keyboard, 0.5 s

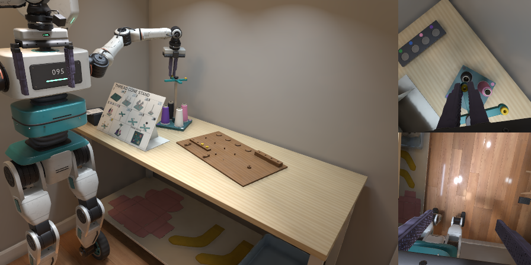R -436 244 861, 0 100 0, -62 0 -78, 128. L -145 385 1819, -8 98 19, 93 1 37, 13. Base. Camera 701, 2 39 92, 100 -6 0

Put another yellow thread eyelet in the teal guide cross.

L> f3 x13
